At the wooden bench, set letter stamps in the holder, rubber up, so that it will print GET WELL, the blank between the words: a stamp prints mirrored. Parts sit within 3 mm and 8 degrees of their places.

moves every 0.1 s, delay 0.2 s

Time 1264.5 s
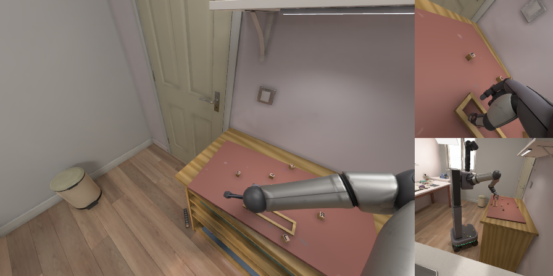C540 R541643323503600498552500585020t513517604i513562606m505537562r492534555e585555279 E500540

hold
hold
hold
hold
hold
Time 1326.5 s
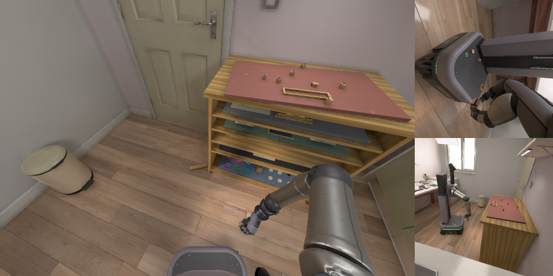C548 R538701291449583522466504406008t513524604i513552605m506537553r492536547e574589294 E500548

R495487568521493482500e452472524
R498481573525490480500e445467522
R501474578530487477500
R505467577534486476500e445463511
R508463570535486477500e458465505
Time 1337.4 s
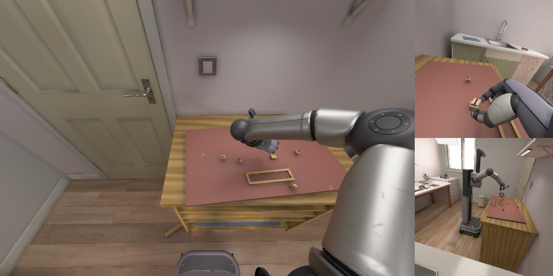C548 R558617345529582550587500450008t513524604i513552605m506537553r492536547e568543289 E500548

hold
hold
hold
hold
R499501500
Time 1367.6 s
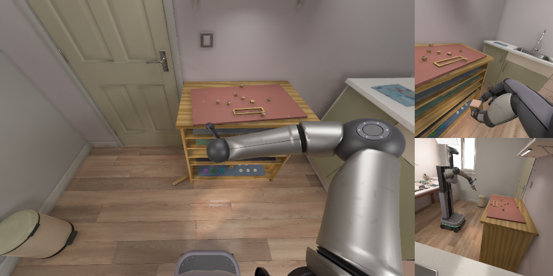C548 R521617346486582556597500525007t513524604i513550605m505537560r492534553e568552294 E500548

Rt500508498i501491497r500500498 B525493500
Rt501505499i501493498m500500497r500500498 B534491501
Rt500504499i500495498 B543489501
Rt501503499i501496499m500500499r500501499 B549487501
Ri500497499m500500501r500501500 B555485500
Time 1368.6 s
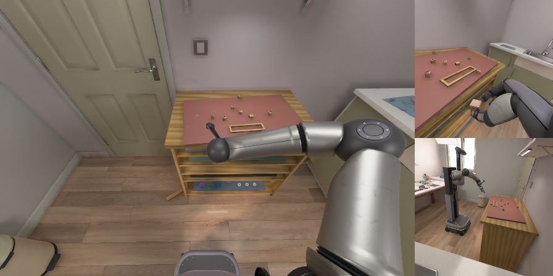C548 R521617346486582556597500525006t513525604i513550606m506537557r492534551e568552294 E500548

Rt501506499i501495499m500501500r500499500 B561483501
Rm500500499r500500499 B557484501
Rt500504499m500500498r500500498 B552486501
Ri500496498 B547488500
Rt500503500i500496499 B539489500
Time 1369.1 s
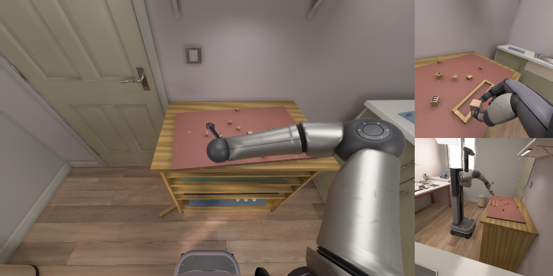C548 R521617346486582555597500525006t513526604i513550606m506537559r492534552e568552293 E500548

Rt500503500i500497499m500500501r500500501 B531491501
B522494501
B512497500
Rt500503499m500500501r500500501
Rr500500501
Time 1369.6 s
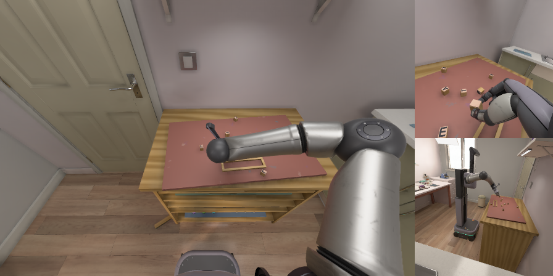C548 R521617346486582555597500525006t513525605i513550606m506537558r492534552e568552293 E500548

Rt500502499i500498499m500500501
Rm500500501r500500501
hold
Rt500504499i500497499
Rt501509498i501493498m500500499r500500499
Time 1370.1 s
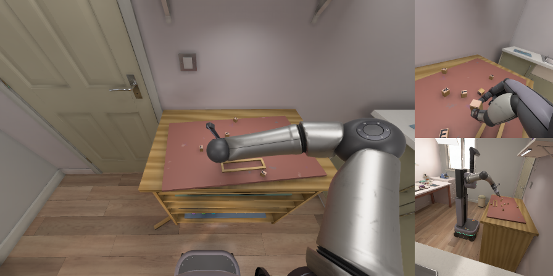C548 R521617346486582556597500525007t513524605i513550605m506537559r492534553e568552294 E500548

Rt501511497i501491497m500500497r500500498
Ri501490497
Rt501509498m500500497r500500498
Rt501508498i502491498m500500497r500500498
Rt501507498i501492498r500500498
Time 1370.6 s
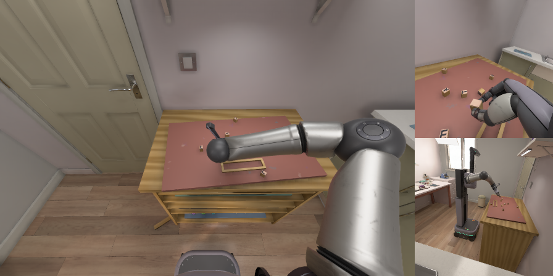C548 R521617346486582556597500525005t513526604i513550605m506537558r492534552e568552294 E500548

Rt501506499i501495499r500501498
R499500500t500504499i500496499
R499503501t500503499m500500501r500500501
R500508504i500497499m500500502
R500513506t500503499m500500503r500499503
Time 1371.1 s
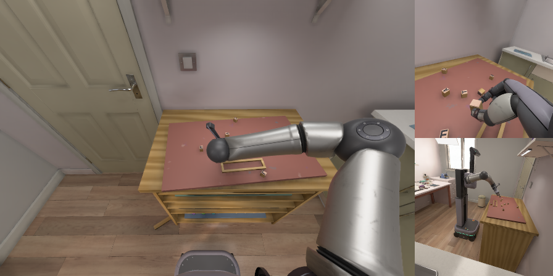C548 R521617346486582556597500525006t513525605i513550606m506537555r492535549e568552294 E500548

R500517509t500502500m499500503
R500521510m499500503r500500502
R500523511r500500502
R501524512i500498499m500500502
R501523512
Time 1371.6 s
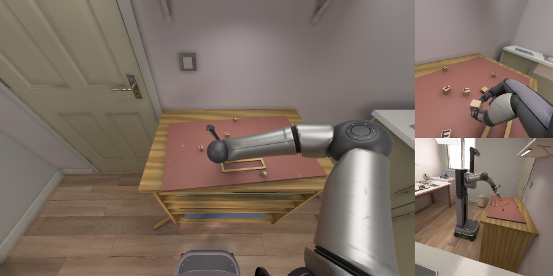C548 R522623349486582556597500525007t513524605i513550606m505537558r492534552e567555296 E500548

R501521511r500500501
R500519509m500500501
R500514507
R500511504
R500509502
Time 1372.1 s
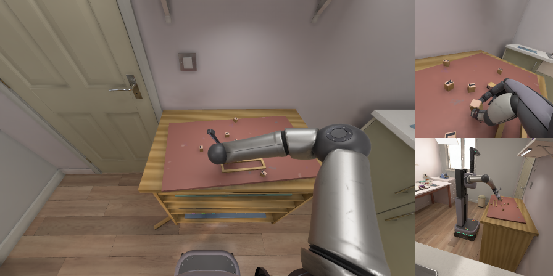C548 R522632354486582555597500525007t513524605i513550605m505537560r492534554e564560299 E500548

R500507500
R500505498
R500503496
R500503495
R500503495
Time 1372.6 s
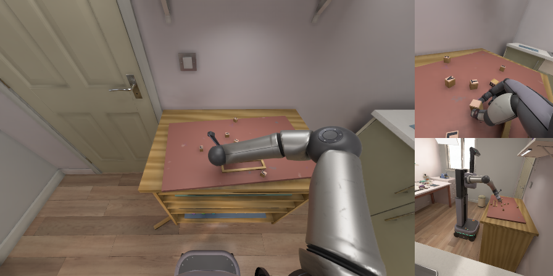C548 R523637355486582556597500525007t513524605i513550605m505537561r492534554e563562300 E500548

hold
hold
hold
Rt500502500i500499500
Rt500501500i500499500
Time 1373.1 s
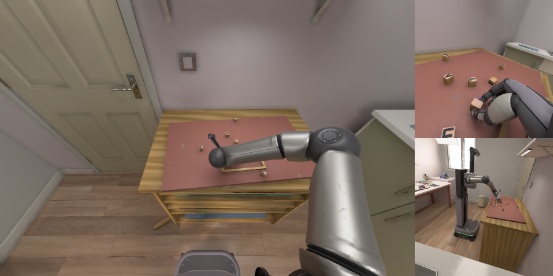C548 R523638354486582556597500525007t513525605i513551606m505537561r492534554e563563300 E500548

Rt500499500i500501500
R499499499t500497500i500503500
R499495499t500496500i500504500
R499490499t500494500i500507500
R499484500499500500500t500487500i500514500m500500501r500500501
R499480500497500499500t500482500i500520500
R499479501492500498500t500486499
R499481502488500497500
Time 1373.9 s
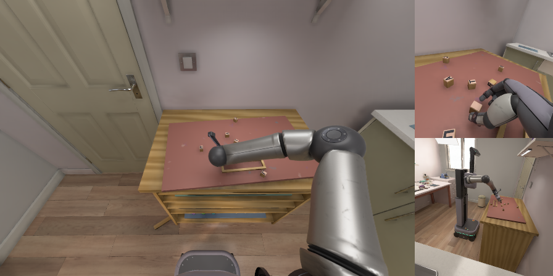C548 R523634354486582555597500525022t513515605i513562606m505537561r492534554e564561299 E500548

R498486503483500496500
R497491504479500494500e491497503
R497495504476500494500
R497498504475500493500
R498499504476500494500
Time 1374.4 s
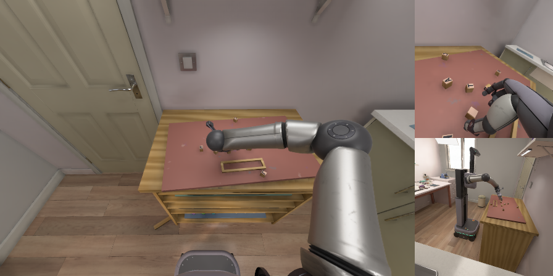C548 R523629355491593536597500525039t513504604i513574606m505537562r492534555e563557298 E500548

R498499504478500494500
R498498503483500495500
R498499502487500497500
R498499501492500498500
R499499500
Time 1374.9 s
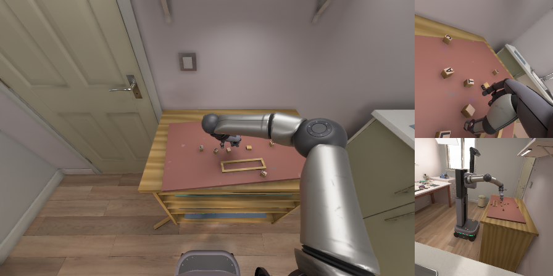C548 R523629355499600505597500525039t513504604i513574606m505537562r492534555e555559302 E500548

hold
hold
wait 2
R499494499
R499489499
R499483499
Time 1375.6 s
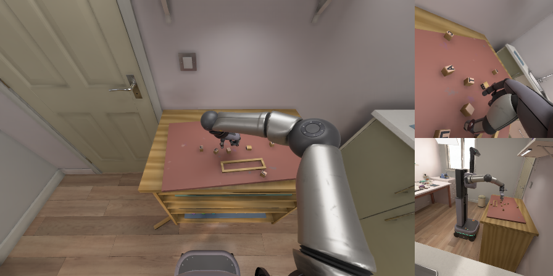C548 R522629356500600500597500525039t513504604i513574606m505537562r492534555e553559302 E500548

R499480499
R499480499
R499483499
R499488499
hold
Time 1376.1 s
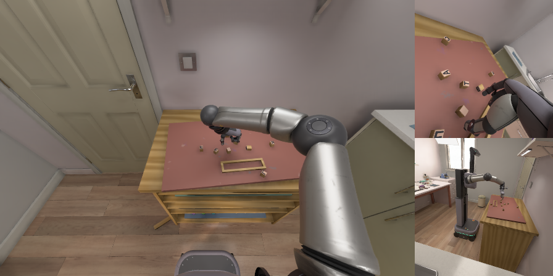C548 R522622356500600500597500525039t513504604i513574606m505537562r492534555e553556301 E500548

hold
hold
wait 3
B494500500
B484500500
R500498497 B473500500
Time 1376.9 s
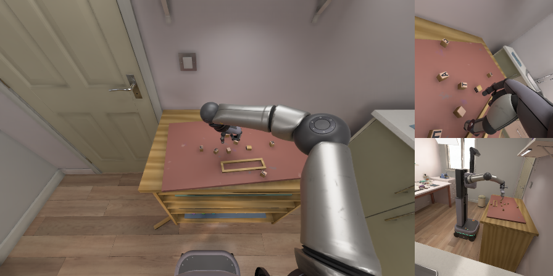C548 R522620356500600500597500525039t513504604i513574606m505537562r492534555e553555301 E500548

B463500500
B454500500
B447500500
B441500500
B437500500
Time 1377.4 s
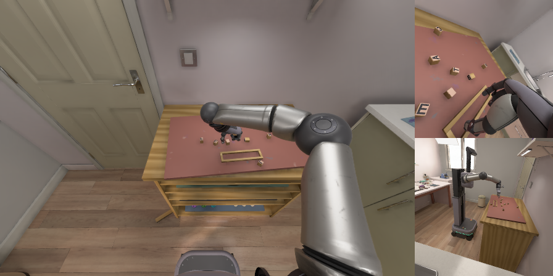C548 R522620355500600500597500525039t513504604i513574606m505537562r492534555e554555300 E500548

B435500500
R499499499 B435500500
B436500500
B440500500
B446501500
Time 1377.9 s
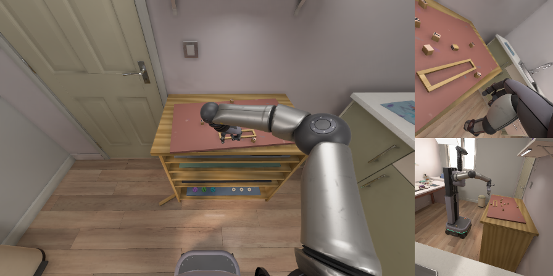C548 R522620356500600500597500525039t513504604i513574606m505537562r492534555e553555301 E500548

B453501500
B461500500
B471500500
B482500500
B492500500
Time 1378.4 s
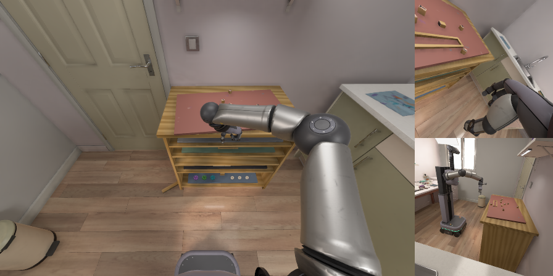C548 R522620356500600500597500525039t513504604i513574606m505537562r492534555e554555302 E500548

hold
hold
hold
hold
hold
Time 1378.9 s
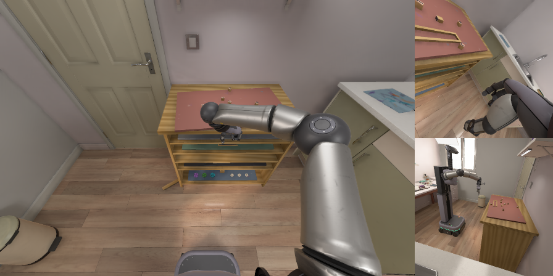C548 R522620356500600500597500525039t513504604i513574606m505537562r492534555e553555301 E500548

hold
hold
R499500499
R499503499e500504500
R499509499e500510500
R499516499e500517500
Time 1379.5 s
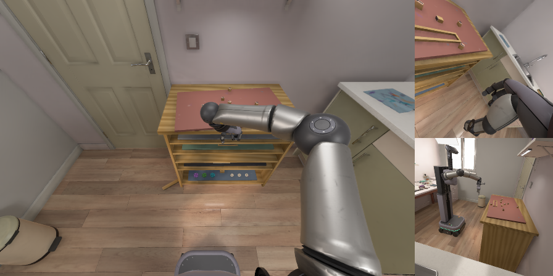C548 R522620356500600500597500525039t513504604i513574606m505537562r492534555e553555301 E500548

R500522499e500522500
R500527499e500526500
R500532499e500530501
R499530500e500529501
R499527500e500526501
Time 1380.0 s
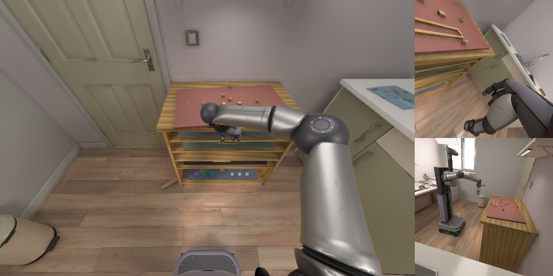C548 R522620355500600500597500525039t513504604i513574606m505537562r492534555e553555301 E500548

R499521499e500522500
R499522499e500523500
R499522499e500523500
R499521499e500523500
R499521499e500523500
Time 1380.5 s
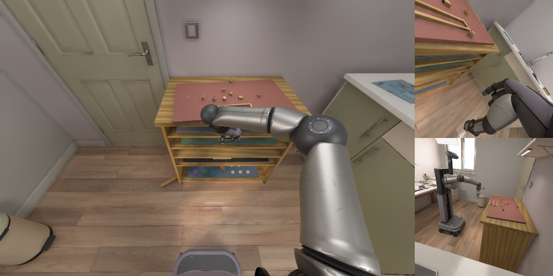C548 R522622356500600500597500525039t513504604i513574606m505537562r492534555e553556301 E500548

R499522499e500523499
R500526499e500526500
R500526499e500526500
R499524499e500526500
R499525500e500526500
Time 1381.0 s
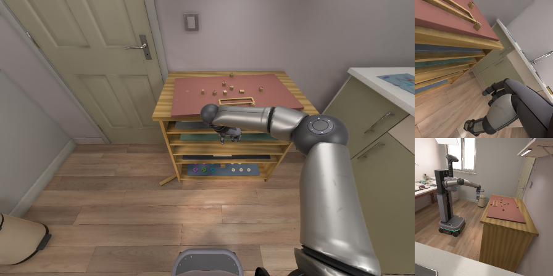C548 R522622356500600500597500525039t513504604i513574606m505537562r492534555e553556301 E500548

R499524500e500525500
R499524499e500525500
R499524499e500525500
R499524499e500525500
R500523499e500524500
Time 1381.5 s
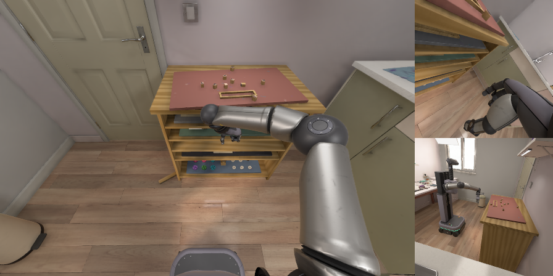C548 R522622356500600500597500525039t513504604i513574606m505537562r492534555e553556301 E500548

R500523499e500524500
R500522499e500524499
R499519499e500524499
R499514500e500518499
hold
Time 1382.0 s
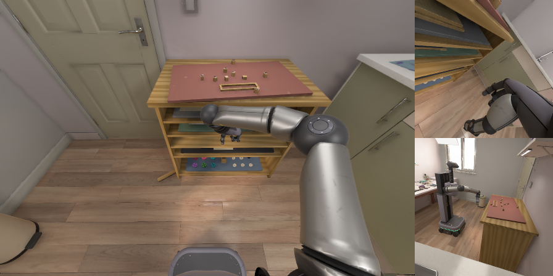C548 R522621356500600500597500525039t513504604i513574606m505537562r492534555e553556301 E500548

hold
hold
hold
R500501499
R501508497500502500500
R504520495501504499500
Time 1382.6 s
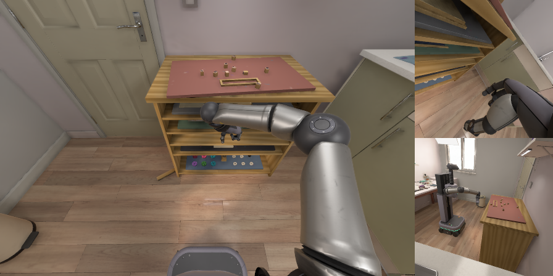C548 R522620356500600500597500525039t513504604i513574606m505537562r492534555e553555301 E500548

R508537491502508498500e504523505
R511555485504511498500e507534506
R515571476505514497500e510543505
R517584465506516497500e512553503
R518593453507518497500e511559500
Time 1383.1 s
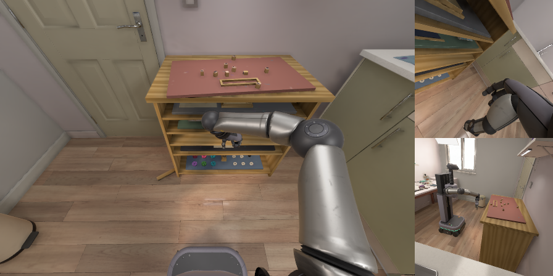C548 R525630353502600502598498517039t513504604i513574606m505537562r492534555e554561302 E500548

R519597441508519497500e512564495
R518597428509520497500e514566488
R517593417510520498500e514568482
R516585409510519499500e514565476
R514574404509518500500e514560471
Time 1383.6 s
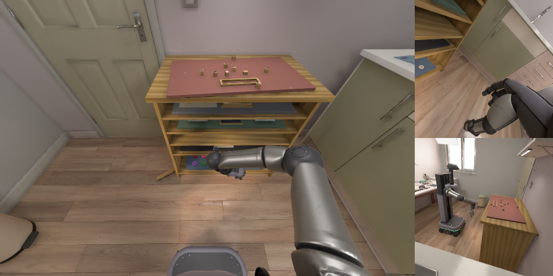C548 R533669334508599511599493491039t513504604i513574606m505537562r492534555e559585302 E500548

R511561404508517501500e513554468
R509549408507516502500e512546467
R507537416506515502500e510538469
R505526429505513502500e508529473
R503517446504510501500e506521479
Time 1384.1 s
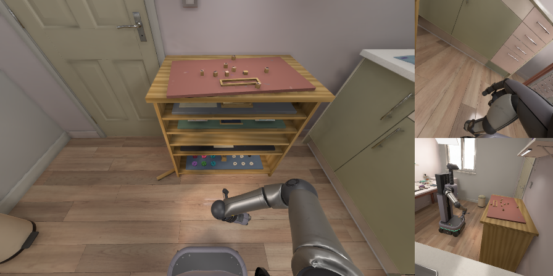C548 R538700295512597521594496465039t513504604i513574606m505537562r492534555e565610290 E500548

R502510465502506501500
R501505481
hold
R500500498500501500500
hold
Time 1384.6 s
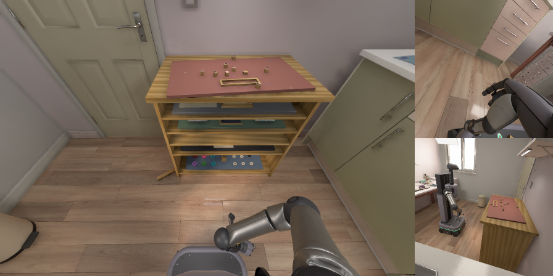C548 R540707274513596524588500453039t513504604i513574606m505537562r492534555e567619282 E500548

hold
hold
hold
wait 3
R498502495t500505500i500496500
R497505488
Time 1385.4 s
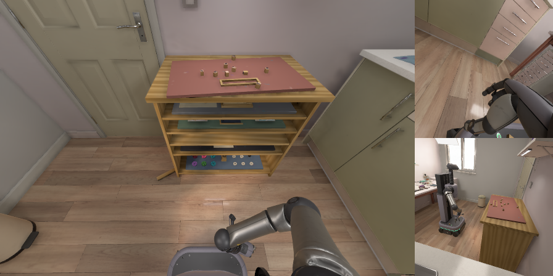C548 R540708273513596524588500452039t513504604i513574606m505537562r492534555e567619282 E500548

R495510478
R494513470t500503500i500498500
R492517462t500507500i500494500m500500499r500500499
R491519457t500502500i500499500m500500501r500500501
R490521452t500499500
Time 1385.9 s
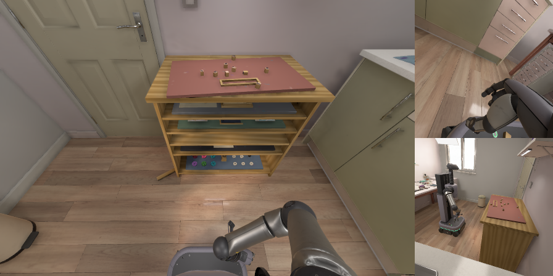C548 R538711266513596524588500452032t513509604i513570606m505537562r492534555e565622280 E500548

R489522448m500500501
R489523447e481527471
R489523447500499500500
R490523448
R490521451
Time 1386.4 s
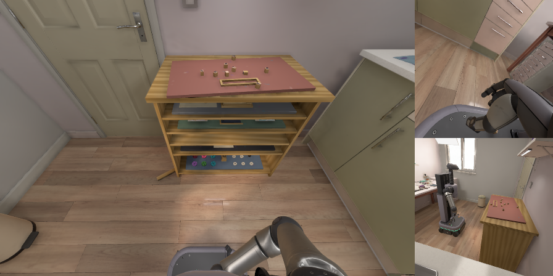C548 R534720245513596524588500453031t513509604i513569606m505537563r492534556e558633272 E500548

R491519456500500500500
R492517461
R493513470
R495509478
R497505487
